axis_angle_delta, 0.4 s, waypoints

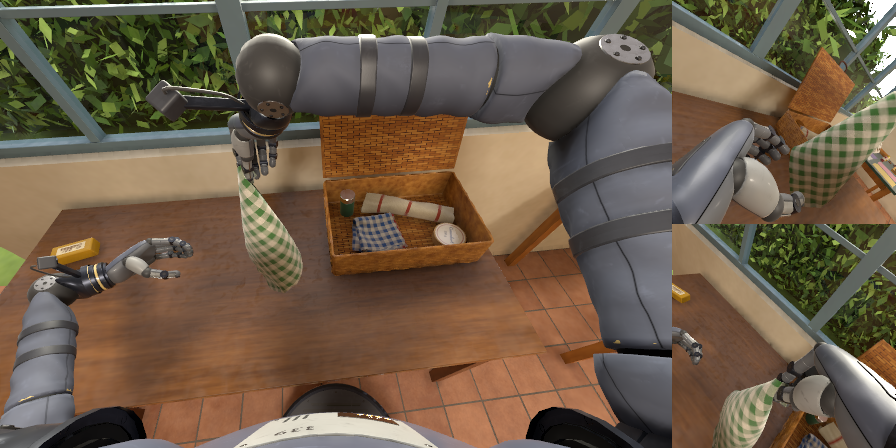R 476 155 462, -7 15 -99, 89 45 1, 0, tips 17 47 125, 23 57 127, 4 45 125, -12 47 122, -28 49 109. L 425 365 241, -6 -96 -26, -100 7 0, 50, tips 15 -14 125, 21 -79 125, 4 -79 125, -13 -80 122, -28 -81 109. Base. Head 0 52. Camera 125 0 764, 62 0 -79, 0 -100 0

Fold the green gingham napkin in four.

right position: -0.4 0.1 0.0; rotation: -0.01 -0.12 0.99 14.5; thumb: 0.1 2.1 -0.9; index: -0.2 -1.7 -0.6; middle: 0.1 -0.5 -0.3; ring: 0.0 0.0 0.0; little: 0.0 0.0 0.0
left position: 0.0 -0.1 0.0; gripper: 5.0; thumb: 0.0 0.0 -0.1; index: 0.0 0.0 0.0; middle: 0.0 0.0 -0.1; ring: 0.0 0.0 0.0; little: 0.0 0.0 0.0
base: 0.0 0.0 0.0
